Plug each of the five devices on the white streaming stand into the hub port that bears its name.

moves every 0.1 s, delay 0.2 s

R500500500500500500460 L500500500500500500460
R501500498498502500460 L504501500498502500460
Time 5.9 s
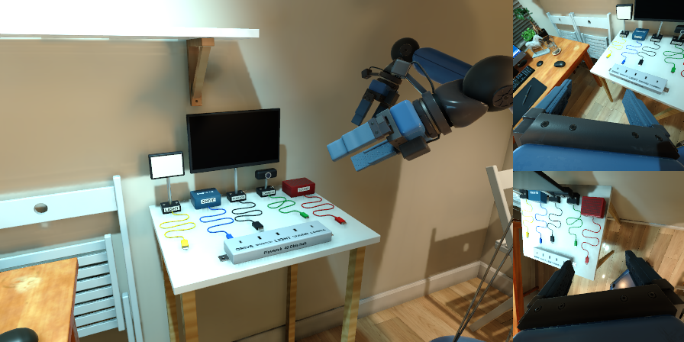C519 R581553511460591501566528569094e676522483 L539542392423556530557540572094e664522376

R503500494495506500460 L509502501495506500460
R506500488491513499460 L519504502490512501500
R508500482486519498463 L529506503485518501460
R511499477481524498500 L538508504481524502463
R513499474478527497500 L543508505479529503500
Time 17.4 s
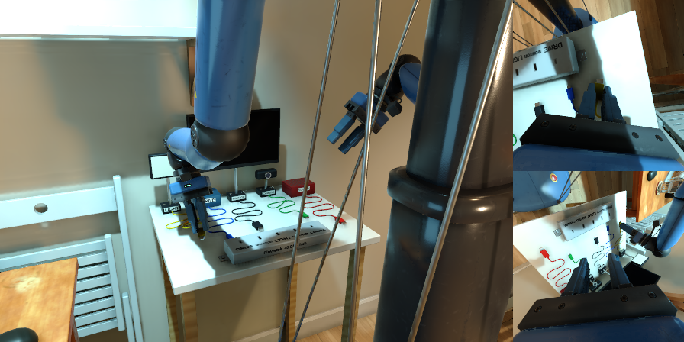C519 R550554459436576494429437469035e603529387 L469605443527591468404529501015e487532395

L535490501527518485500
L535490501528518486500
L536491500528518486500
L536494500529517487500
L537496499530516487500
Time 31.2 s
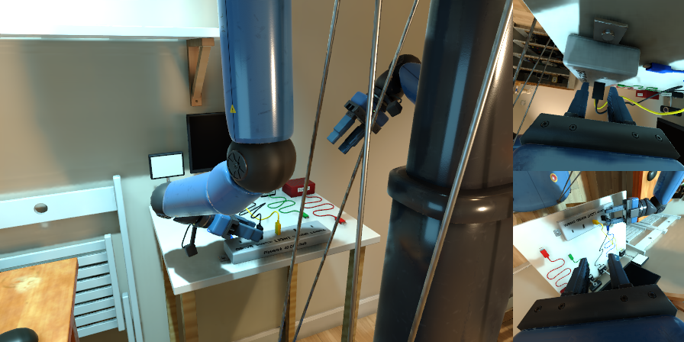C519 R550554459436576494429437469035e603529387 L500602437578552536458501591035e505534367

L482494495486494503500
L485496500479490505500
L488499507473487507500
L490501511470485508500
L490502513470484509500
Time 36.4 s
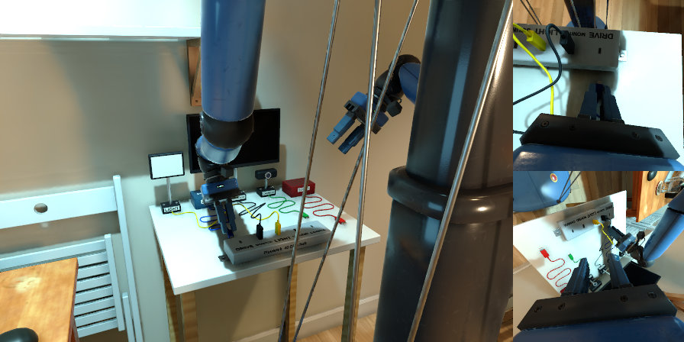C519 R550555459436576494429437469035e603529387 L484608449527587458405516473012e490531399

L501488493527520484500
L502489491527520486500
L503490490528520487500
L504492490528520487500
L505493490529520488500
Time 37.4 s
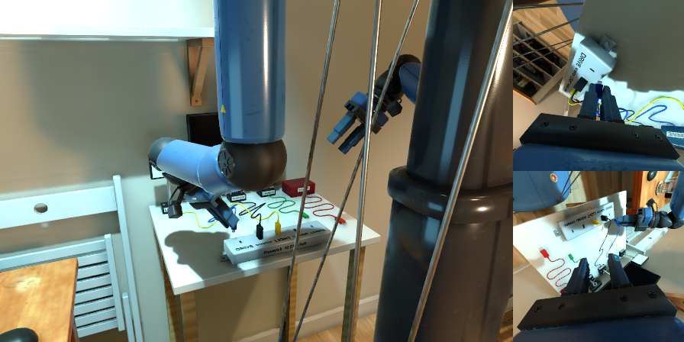C519 R550554459436576494429437469035e603529387 L487598439560578519437532571012e503535369

L506504491520511495500
L504504494514507497500
L502503496508504498500
hold
L500500500501501500500
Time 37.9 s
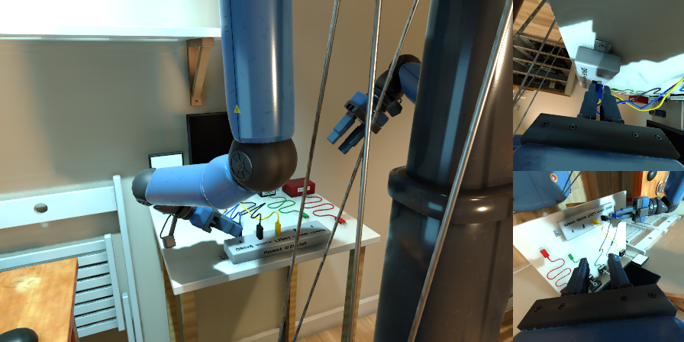C519 R550554459436576494429437469035e603529387 L491600434574559534458501591012e505534369

hold
hold
L500501499
L501503499
L501505499
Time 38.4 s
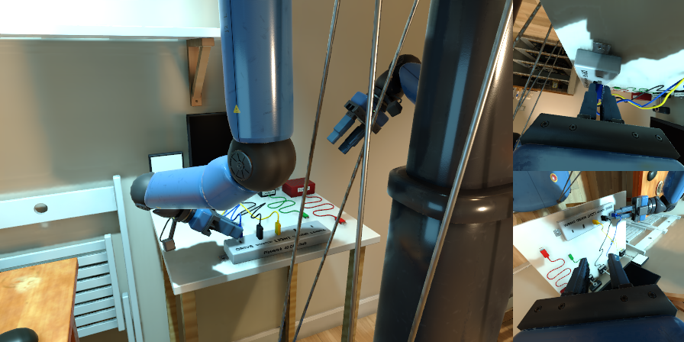C519 R550554459436576494429437469035e603529387 L491601433574558534459500591012e505535369

L500506500
L499506500
L499507500
L500508500
L500509500
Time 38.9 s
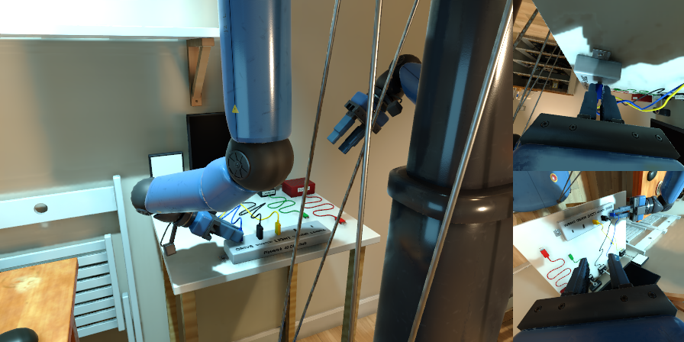C519 R550554459436576494429437469035e603529387 L491603433575557534459500591012e504535369

hold
hold
hold
L500504499
L500502499
L500500500
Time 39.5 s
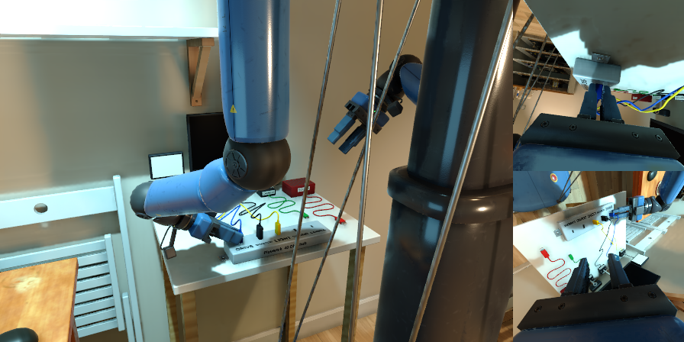C519 R550555459436576494429437469035e603529387 L491604433575556534459500591012e503535370

hold
L500499500
hold
hold
L500499499500500500523
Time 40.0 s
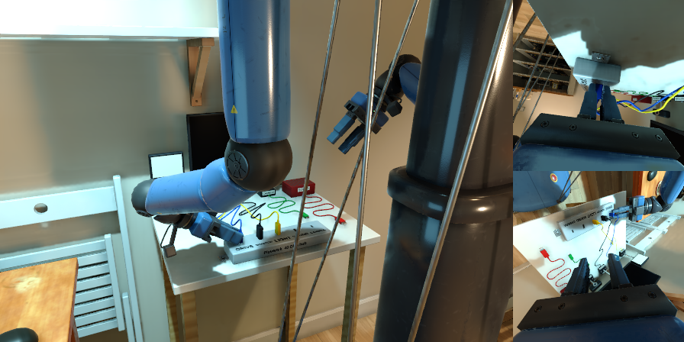C519 R550554459436576494429437469035e603529387 L491604433574558533459500591012e504535370

hold
hold
hold
L500500500
hold
R501504501499499498496 L498499499
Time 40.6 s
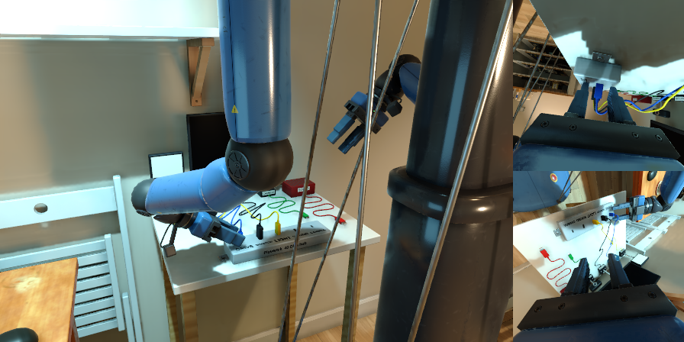C519 R550554459436576494429437469035e603529387 L491604433574558534459500591035e504535370

R502512504497498495500 L494498497
R504526508495497490500 L489496494499499500500
R506540512492495484500 L486492491497498500500
R508551515490493478500 L487487491493494499500
R510558517488492475500 L491484495488489497500
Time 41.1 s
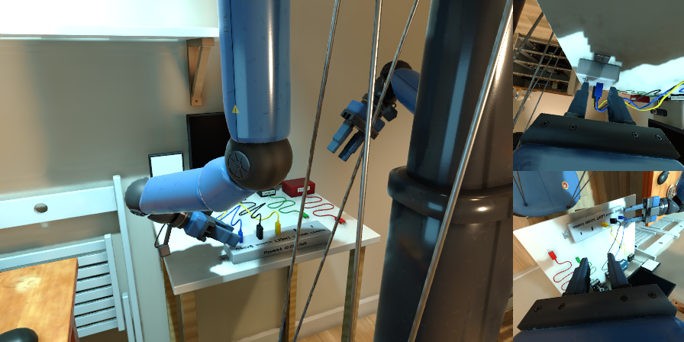C519 R551563461445583487423444469031e603531392 L488602431574558534458501591035e504535370

R512557517488492474500 L496482502484486496500
R512553517488492474500 L502480508480483496500
R511548515488492475500 L506480512478480496500
R510541513489493477500 L507480513478479496500
R510534511490494479500 L506480513478479495500
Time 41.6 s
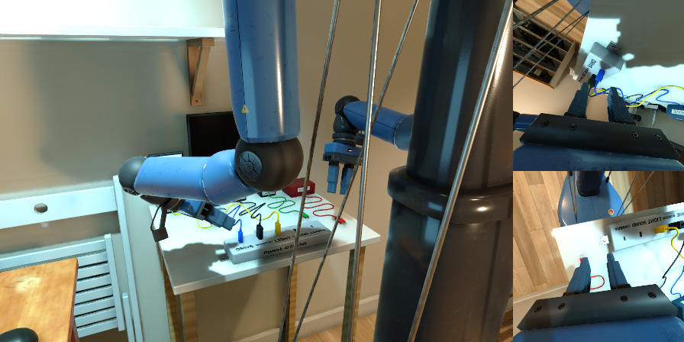C519 R557593471492592462409477465031e597535418 L485593431569564534438528573035e508534368

R508524507492495484500 L507479513477478495500
R505515504495497490500 L508478514475476495500
R503507501498498495500 L508477514475475494500
L508476514476476494500
R501500499500500500500 L508478513478478495500
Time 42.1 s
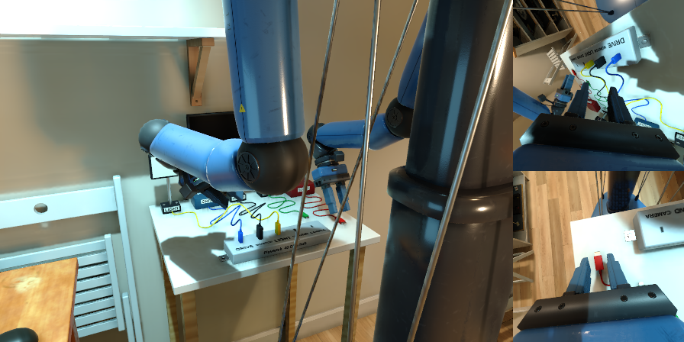C519 R561608476524583449409500458031e584531440 L489580440560574531420559515035e508534363

L507482511480480496500
L505487508485485497500
L503491506491490498500
L502495503495495499500
hold
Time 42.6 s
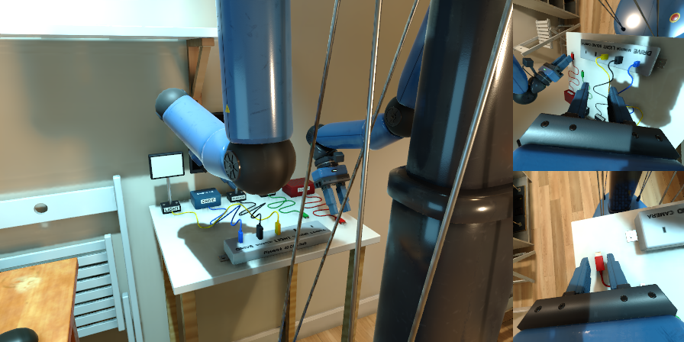C519 R561608475524583449409500458031e584531440 L492571445556579525426562472035e505534365

hold
hold
R500502500
R500505501
R500508501499501500500
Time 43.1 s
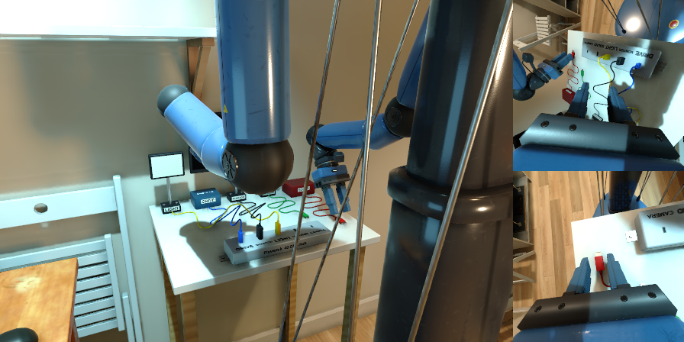C519 R561608475524583449409500458031e584531440 L493570446556579524428561468035e504534365

R500509501
R499508501499500499500
R499506500
R500503500
hold
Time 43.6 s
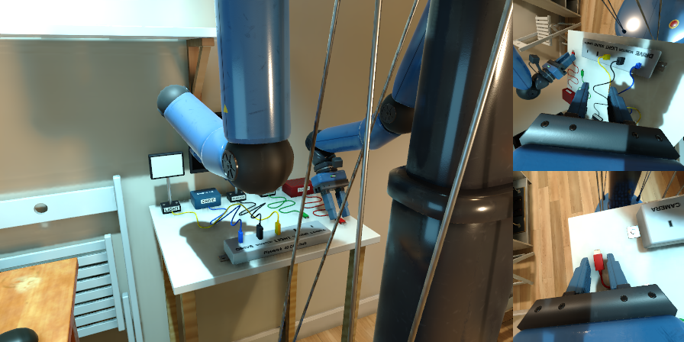C519 R561612476524582448409500458031e582530443 L493571446556579524428561468035e504534365

hold
R500500500500500500468
hold
hold
hold
hold
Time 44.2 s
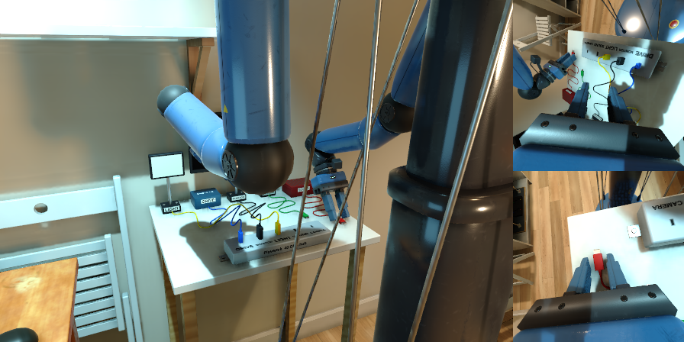C519 R561613476524582448409500458016e582530444 L493571446556579524428561468035e504534365

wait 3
R499497499500499502500
R497493498501497505500
R493490497502493510500
R489488495503489516500
R485486492504484522500
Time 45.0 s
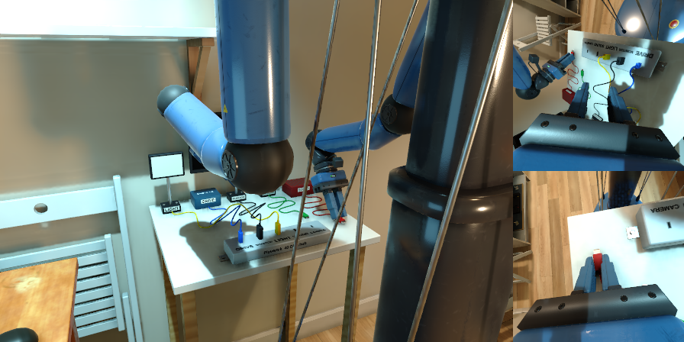C519 R560611476522583449410497456015e583531442 L493571446556579524428561468035e504534365

R481486490505481527500
R480486489506480529500
R480487488507480530500
R480488486508480530500
R479488486509480530500
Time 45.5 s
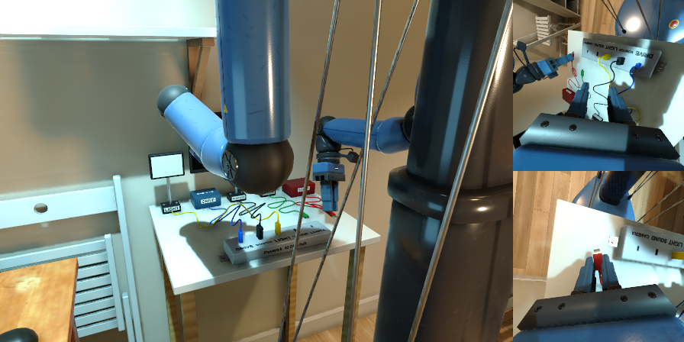C519 R550603470494592460441465427015e593535424 L493571446556579524428561468035e504534365

R479489485510481530500
R479491483511481529500
R479494482513482529500
R479496481513482529500
R480499481513483528500
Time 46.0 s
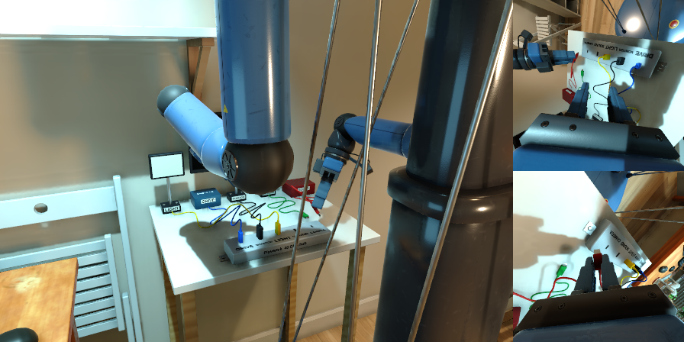C519 R539598462457584468495462408015e601534409 L493571446556579524428561468035e504534365

R481502482513484527500
R484503484512486523500
R487504486510489519500
R491503491507493513500
R495502495504496507500
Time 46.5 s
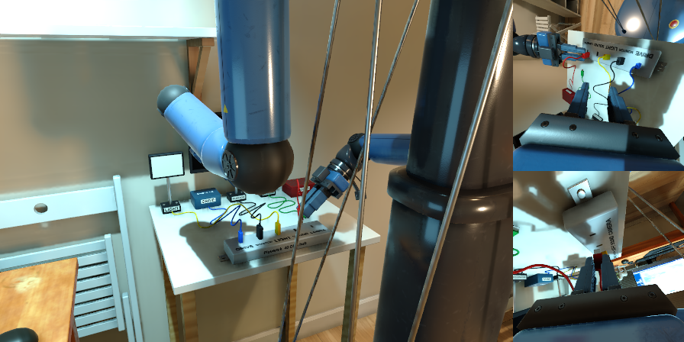C519 R529598452431565468533489406015e604534404 L493571446556579524428561468035e504534365

R498501497
hold
R501500499500500500500
hold
R500500500
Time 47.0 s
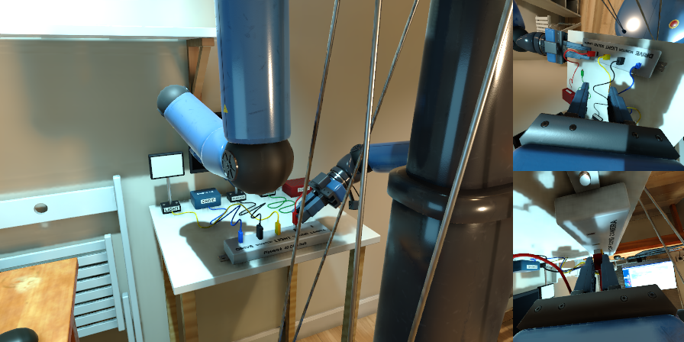C519 R527599450425557467541500409015e604534403 L493571446556579524428561468035e504534365

R500502500
R500505500
R500506500
R500507500
R500508500
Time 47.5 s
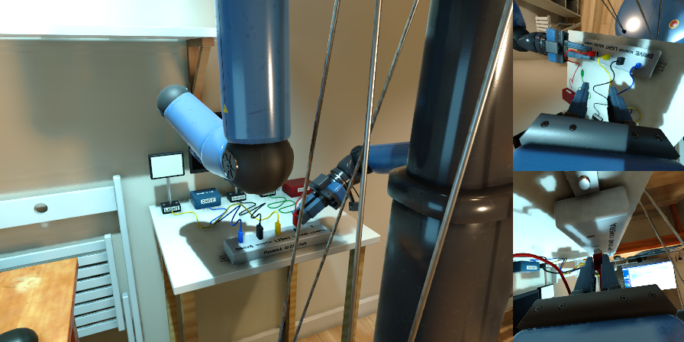C519 R527600449425557466541500409015e604534404 L493571446556579524428561468035e504534365

R500508500
R500509500
R500510500
R500509500
hold
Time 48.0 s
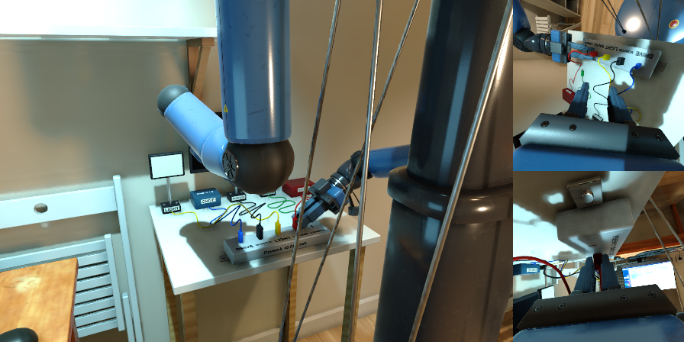C519 R527603450424556466541500409015e603534406 L493570445556579525427561469035e504534365

hold
R500504500
R500502500
R500501500
R500500500
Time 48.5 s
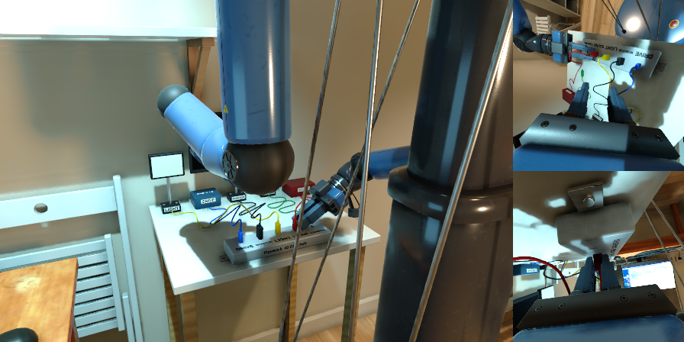C519 R527603450424556466541500409015e603534406 L493571445556579525428561468035e504534365

hold
hold
R500500500500500500520
hold
hold
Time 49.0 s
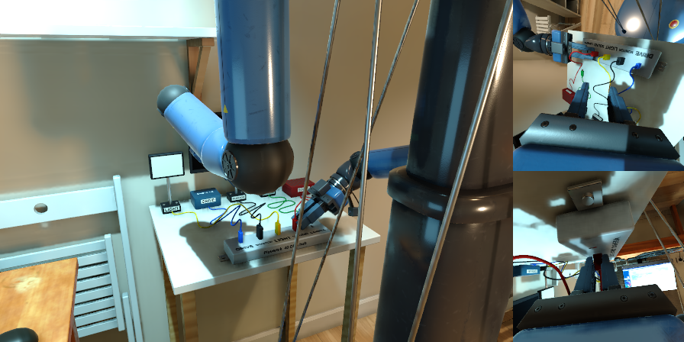C519 R527603450425557466541500409015e603534405 L493570446556579524428561468035e504534365

hold
hold
hold
R503499500
R507498502
R514496503500500499494
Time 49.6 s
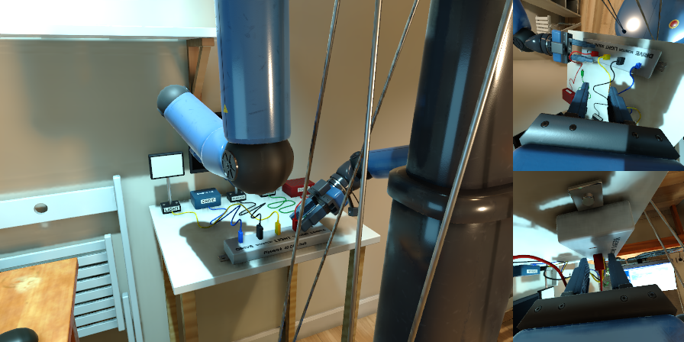C519 R527603450425557466541500409035e603534405 L493570446556579524428561468035e504534365

R522493503
R526492505498502496500
R525492510494505490500
R520494517491508484500
R512496527488512478500
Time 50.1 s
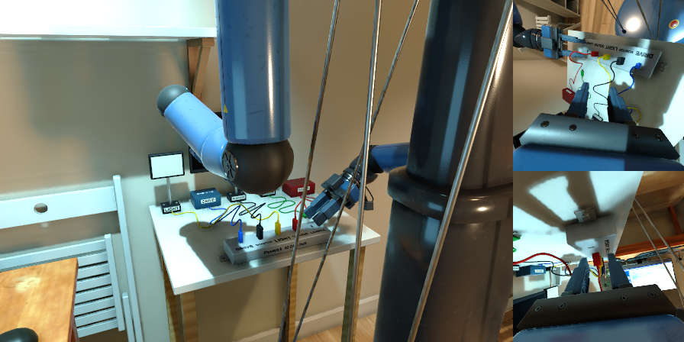C519 R539600453428561467537493407035e602533401 L493570445556579524428561468035e504534365

R504497533487514473500
R498498533487515471500
R493498529487517471500
R488498524488518471500
R484499519490518471500
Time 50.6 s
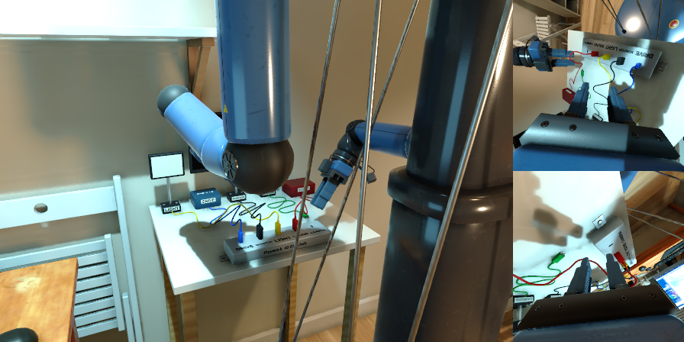C519 R540598469456583466500462408029e597535416 L493571446556579524428561468035e504534365

R481501514492519471500
R480503510493519471500
R480505507494520471500
R483508506496521471500
R487512505497521471500
